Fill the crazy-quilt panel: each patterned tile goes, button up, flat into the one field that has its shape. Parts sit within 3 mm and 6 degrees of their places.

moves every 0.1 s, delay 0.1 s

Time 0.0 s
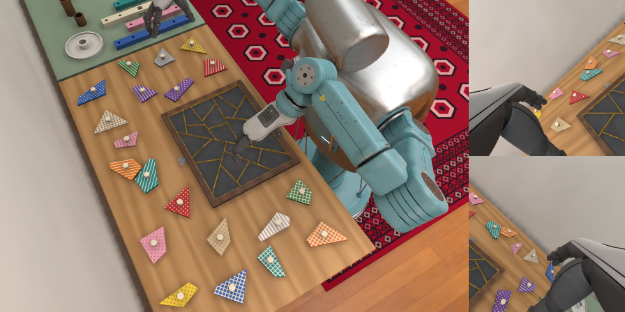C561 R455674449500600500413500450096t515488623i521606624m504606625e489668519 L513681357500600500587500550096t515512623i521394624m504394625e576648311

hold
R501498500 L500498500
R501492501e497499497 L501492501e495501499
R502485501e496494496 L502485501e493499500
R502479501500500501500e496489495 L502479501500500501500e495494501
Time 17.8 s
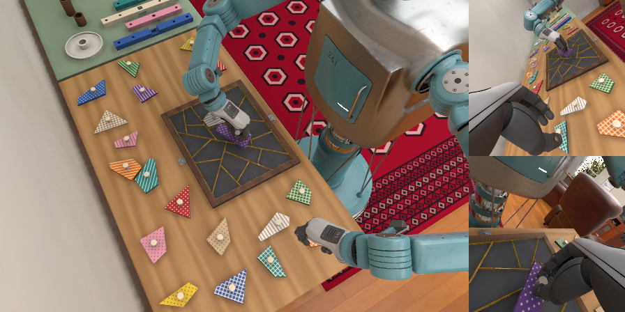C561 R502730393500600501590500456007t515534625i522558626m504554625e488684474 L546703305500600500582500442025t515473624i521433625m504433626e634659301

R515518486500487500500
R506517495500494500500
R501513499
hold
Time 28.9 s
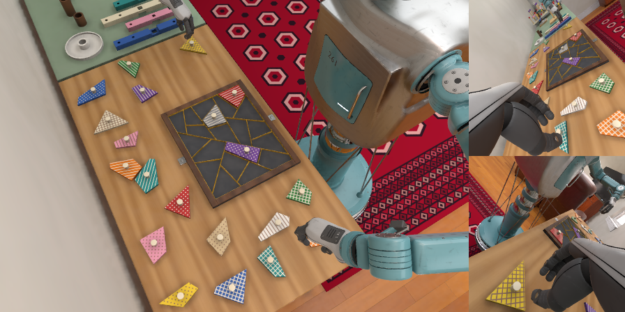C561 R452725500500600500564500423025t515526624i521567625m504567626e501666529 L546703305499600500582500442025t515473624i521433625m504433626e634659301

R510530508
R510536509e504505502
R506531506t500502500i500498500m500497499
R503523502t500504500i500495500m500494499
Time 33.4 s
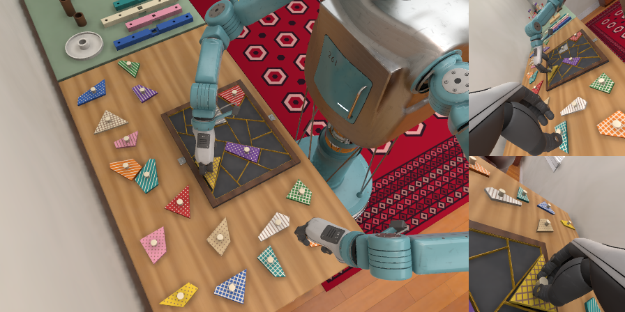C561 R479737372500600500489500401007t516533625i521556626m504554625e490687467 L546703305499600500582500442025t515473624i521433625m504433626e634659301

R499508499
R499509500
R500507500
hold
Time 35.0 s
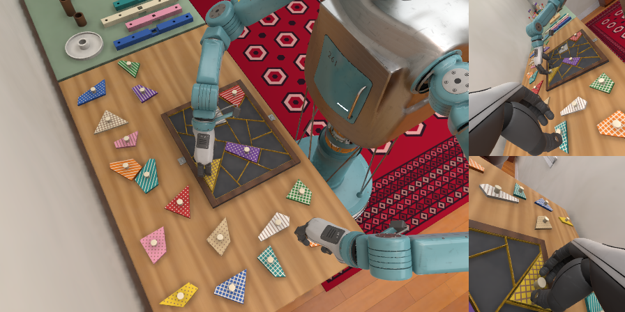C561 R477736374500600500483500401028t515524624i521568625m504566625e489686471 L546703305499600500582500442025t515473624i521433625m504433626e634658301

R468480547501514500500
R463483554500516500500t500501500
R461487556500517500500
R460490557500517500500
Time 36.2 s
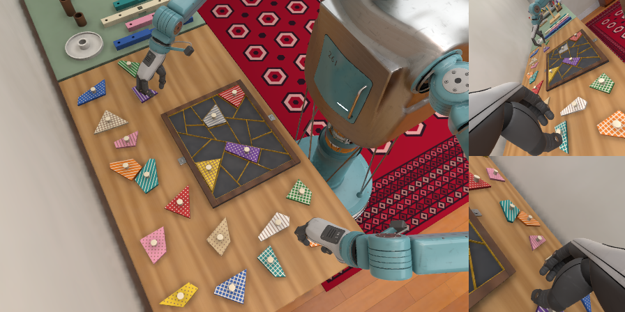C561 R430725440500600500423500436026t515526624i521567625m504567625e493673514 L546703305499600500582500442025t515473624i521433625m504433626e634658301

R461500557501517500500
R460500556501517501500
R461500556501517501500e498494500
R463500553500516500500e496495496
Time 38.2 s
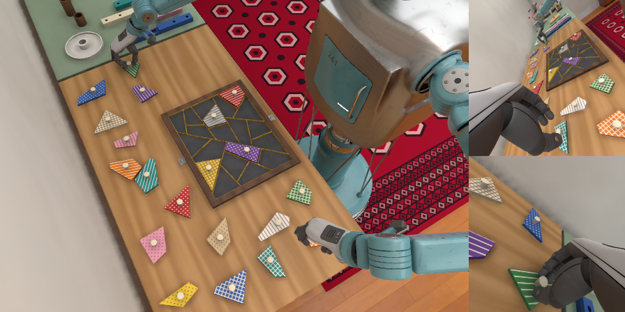C561 R401742477500600500403500475015t515531624i521561626m504562625e491677507 L546703305499600500582500442025t515473624i521433625m504433626e634659301

Rt500504500i500494500m500496500
Rt500499500i500499499m500496500
Rm500496500
Rm500495500
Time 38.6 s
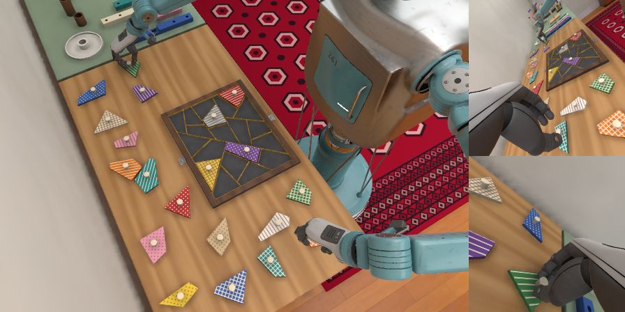C561 R401742477500600500403500475010t515532625i521558626m504557625e491677507 L546703305499600500582500442025t515473624i521433625m504433626e634659301

R500496500m500495500
R500490500i500501500m500495500
R501482498500499500500t500505499i500499500m500500499
R505474495500498500500t500506499
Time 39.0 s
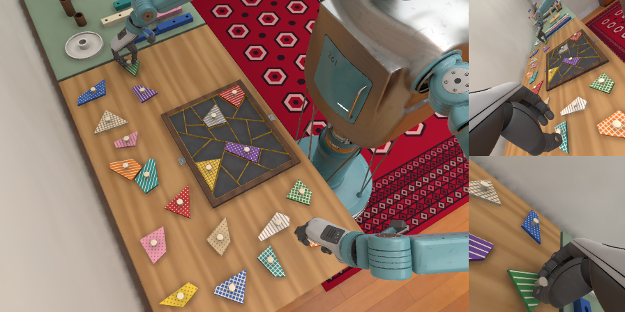C561 R401739477500600500403500474009t515531625i521559625m504552625e491677508 L546703305500600500582500442025t515473624i521433625m504433626e634659301

R514473486500495500500t500506499i499497500m500501500
R526477474499491500500t500504499m500499500
R537486463500488500500e508491519
R543494457500486499500
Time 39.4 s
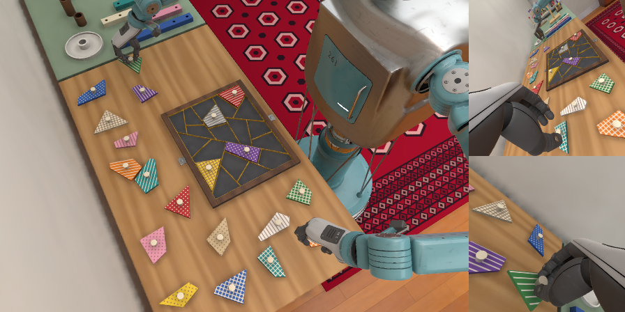C561 R409729470499600500406499465007t515534624i521559626m504553625e493673515 L546703305499600500582500442025t515473624i521433625m504433626e634658301

R546499454500485499500
R547501453499484499500
R547501454499484499500
R547500453500485499500
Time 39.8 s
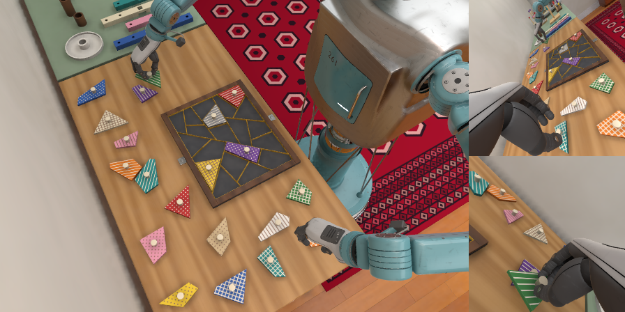C561 R428728451499600500416500446007t515534624i521559626m504553625e495672519 L546703305500600500582500442025t515473624i521433625m504433626e634658301

R547500453500485500500
R546500453500484500500e495506489
R546500454500484499500e493507485
R546500453500485499500i500496498e492509481
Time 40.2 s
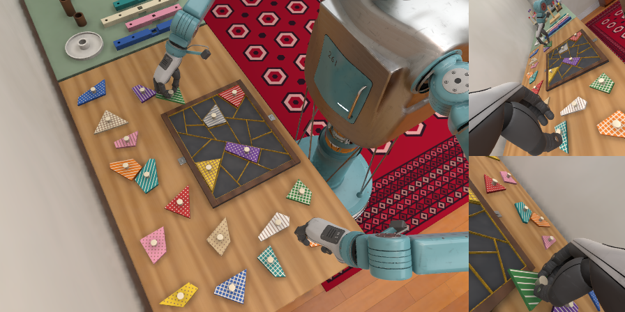C561 R450728429499600500432500427007t515534624i521559626m504553625e494675515 L546703305500600500582500442025t515473624i521433625m504433626e634659301

R546501453500485499500
R546500453499484500500
R546500454499484500500
R546500454500484500500
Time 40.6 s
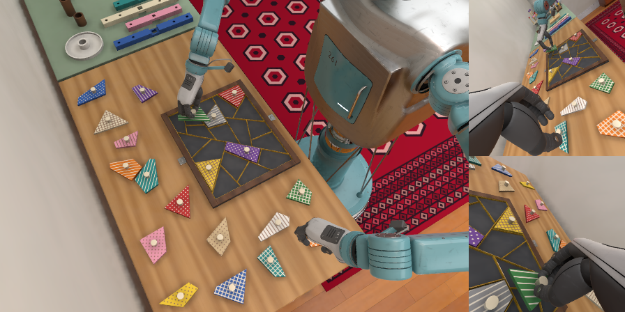C561 R470729410499600500450500414007t515534624i521558625m504553625e491681504 L546703305500600500582500442025t515473624i521433625m504433626e634659301

R546499454500485499500
R546500454500485499500
R546500454500485500500e496509456
R546500454500484500500e498507454
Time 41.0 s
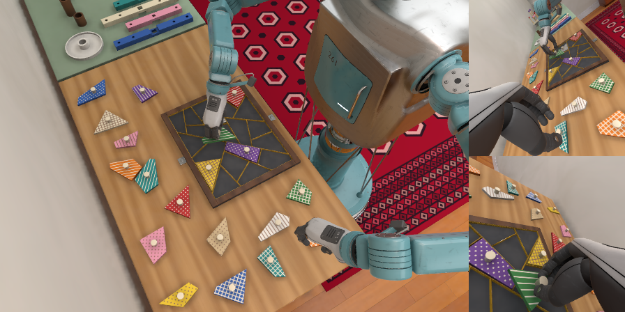C561 R487729394500600500467500405007t515534624i521558625m504553625e489685491 L546703305500600500582500442025t515473624i521433625m504433626e634659301

R545500454499485500500e501507453
R544502456499485500500e505507453
R537508463500488500500e508507461
R526515474500491500500
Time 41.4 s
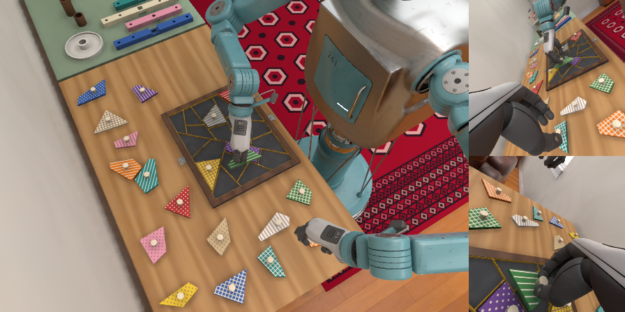C561 R506729375500600500489500401007t515534624i521558625m504553625e490688472 L546703305500600500582500442025t515473624i521433625m504433626e634659301

R514519486499495500500
R506518495
R501512499
R500505500
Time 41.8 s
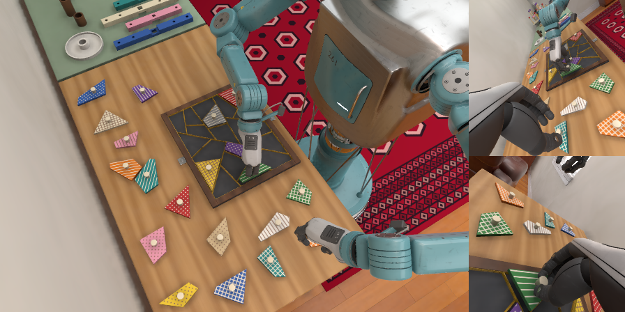C561 R511736370500600500495500400007t515534624i521558625m504553625e493692464 L546703305500600500582500442025t515473624i521433625m504433626e634658301

hold
hold
R499501501500501500500
R498504501
R498508500
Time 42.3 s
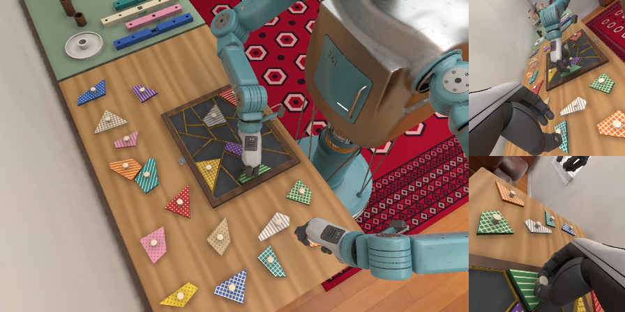C561 R511737370500600500494500400007t515534624i521558625m504553625e494693465 L546703305499600500582500442025t515473624i521433625m504433626e634658301

R499511500
R500508500
hold
hold
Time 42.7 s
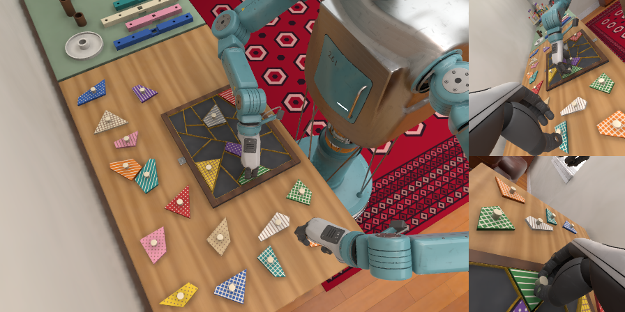C561 R511740370500600499494499400007t515534624i521559625m504553625e495694465 L546703305499600500582500442025t515473624i521433625m504433626e634658301

Rt501502500i500497500
R500501500t500501500i500499500
Rt500499500i500501500m500501500
Rt500499500i500502500m500502500
Rt500498500i500503500m500503500
R500500501t500497500i500503500m500503500
R500497501t500493500i500506500m500507500
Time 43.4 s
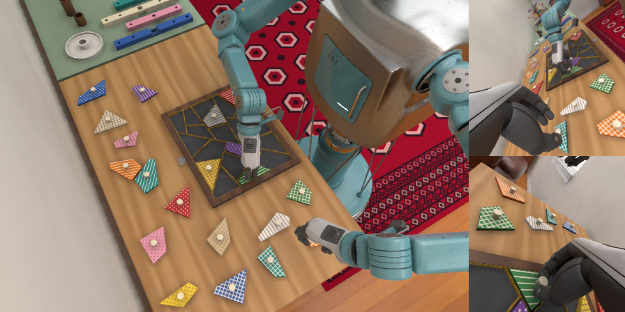C561 R511740370500600500494500400010t515533624i521561625m504555625e495694465 L546703305499600500582500442025t515473624i521433625m504433626e634658301

R499493502t500491500i500507500m500511500
R495484508t500495500i500504500
R490475517t500499500
R481469532500499499500
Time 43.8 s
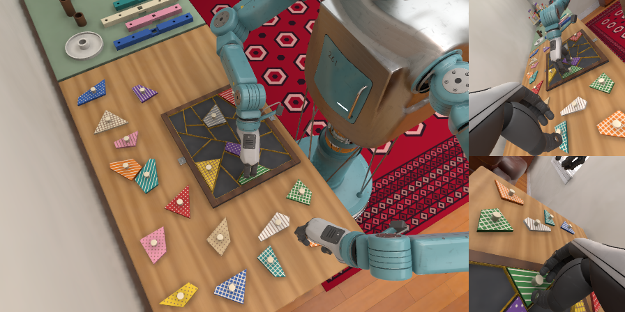C561 R509734374499600499494499400026t515525624i521567625m504566625e492691468 L546703305499600500582500442025t515473624i521433625m504433626e634658301

R474467545501498499500t500502500
R470469552501497500500e486472553
R469472554500497500500
R468474555500497500500
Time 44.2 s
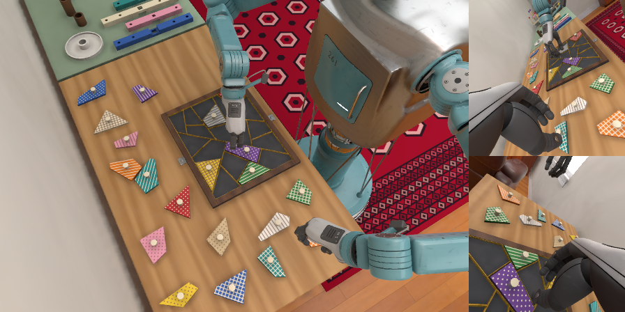C561 R497721393500600500497500400025t515527624i521567625m504566625e487681489 L546703305499600500582500442025t515473624i521433625m504433626e634659301

R468476555501497500500
R469480555501497500500
R468483555500497499500
R468485555500497499500
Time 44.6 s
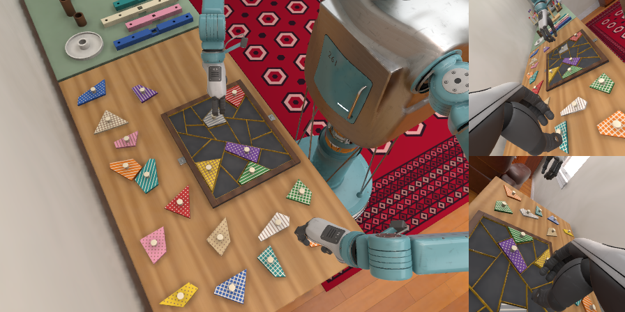C561 R485713413499600500501500400025t515527624i521567625m504566625e489673506 L546703305499600500582500442025t515473624i521433625m504433626e634658301

R468485555501497500500
R469485555501497500500
R469485554501497500500
R471486551500497500500
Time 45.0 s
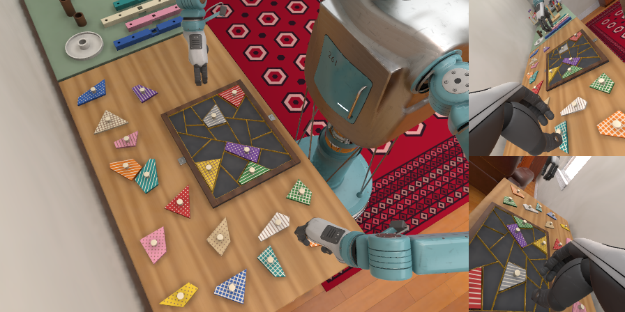C561 R470706439500600500506500400025t515527624i521567625m504566625e498663526 L546703305499600500582500442025t515473624i521433625m504433626e634659301

R474488544500497500500
R482492531
R490496517
hold
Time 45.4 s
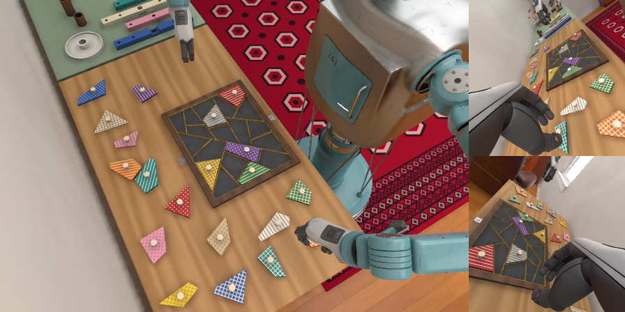C561 R462702452500600499508499400025t515527624i521567625m504566625e502660531 L546703305499600500582500442025t515473624i521433625m504433626e634659301

R499500501
R500500500
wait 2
B502497500
B506488500
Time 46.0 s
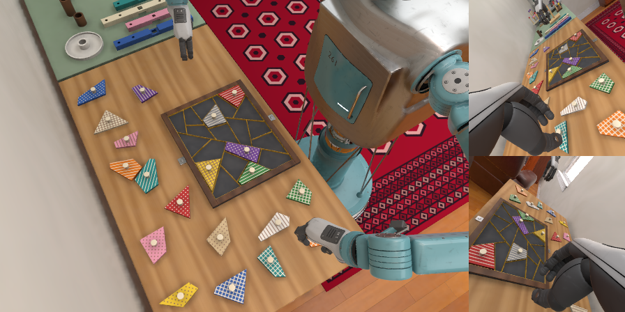C561 R462702453500600500508500400025t515527624i521567625m504566625e502659531 L546703305499600500582500442025t515473624i521433625m504433626e634659301

B512476500
B519464501
B524454501
B527448501
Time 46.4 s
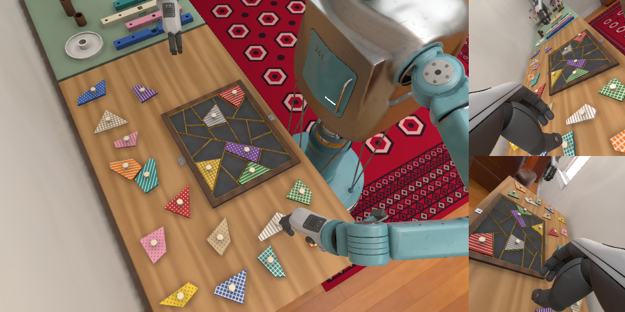C561 R451702460500600500509500400025t515527624i521567625m504566625e493659537 L535703312499600500582500442025t515473624i521433625m504433626e626658307

B528447501
B527448501
B525453500
B521460500
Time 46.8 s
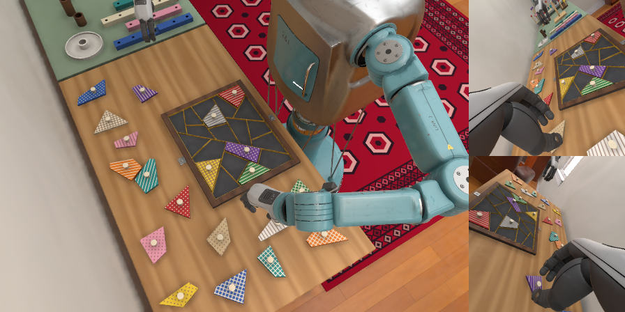C561 R428702474500600500509500400025t515527624i521567625m504566625e471659550 L514703326500600500582500443025t515473624i521433625m504433626e604659321

B515471501
B509483501
hold
hold
